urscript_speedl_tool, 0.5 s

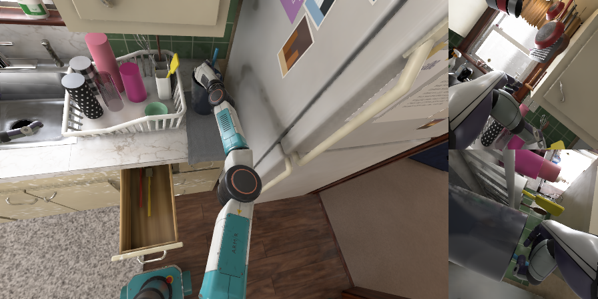R 52 608 655, 33 31 89, -93 -7 36, 6, tips 17 30 104, 18 66 105, 7 36 87, -8 31 78, -18 32 70. L -376 415 263, 56 7 83, 79 25 -56, 93, tips 15 10 122, 21 -103 119, 4 -105 123, -13 -106 119, -28 -101 98. Camera 1064, 16 89 43, 98 -18 0

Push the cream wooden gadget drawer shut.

speedl(in_tool([-0.003, -0.004, -0.107, -0.03, 0.03, 0.04]), a=5) # right
rq_move(238) # right
set_thumb([0.000, 0.000, 0.000]) # right
set_index([0.000, 0.000, 0.000]) # right
set_middle([0.000, 0.000, 0.000]) # right
set_ring([0.000, 0.000, 0.000]) # right
set_little([0.000, 0.000, 0.000]) # right
speedl(in_tool([0.000, 0.000, 0.000, 0.00, 0.00, 0.00]), a=5) # left
rq_move(0) # left
set_thumb([0.000, 0.000, 0.000]) # left
set_index([0.000, 0.000, 0.000]) # left
set_middle([0.000, 0.000, 0.000]) # left
set_ring([0.000, 0.000, 0.000]) # left
set_little([0.000, 0.000, 0.000]) # left
